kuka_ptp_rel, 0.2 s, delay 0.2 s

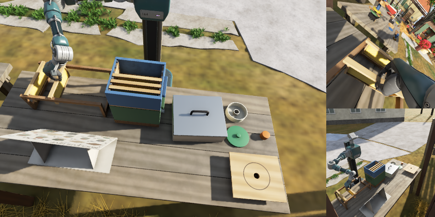R joints 97 67 -110 94 59 -94 120, 512 -460 156, -1 0 -100, -1 -100 0, 5, tips 15 32 124, 16 60 125, 6 44 70, -10 40 62, -21 39 56. Torso joints 621. Base. Camera 1139 140 1052, -50 0 -87, -9 99 5

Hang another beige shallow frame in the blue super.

PTP_REL {A1 2.90, A2 0.33, A3 -0.62, A4 0.56, A5 0.98, A6 -1.62, A7 -1.13}
GRIP(0.0)
SET_middle({middle_x 0.0, middle_y 0.0, middle_z -0.9})
SET_little({little_x -0.6, little_y -0.2, little_z -1.5})
SET_torso({t1 1.0})
